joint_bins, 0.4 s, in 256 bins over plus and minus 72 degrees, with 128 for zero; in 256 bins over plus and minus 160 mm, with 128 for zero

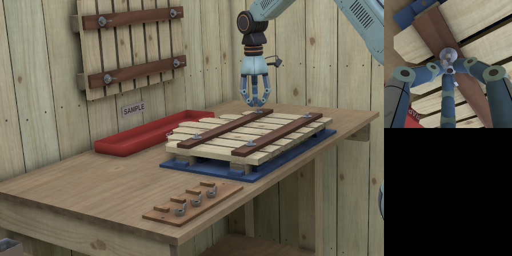R joints 24 23 89 5 58 -139, 470 -209 102, -1 0 -100, -39 92 0, 11, tips 0 -12 146, 14 8 146, -11 6 146. Torso joints 167. Base. Camera -211 1445 467, 47 -85 -24, -88 -47 -6

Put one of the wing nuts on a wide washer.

129 129 127 127 129 128 0 128 128 128 128 128 128 128 128 128 128 128 128 128
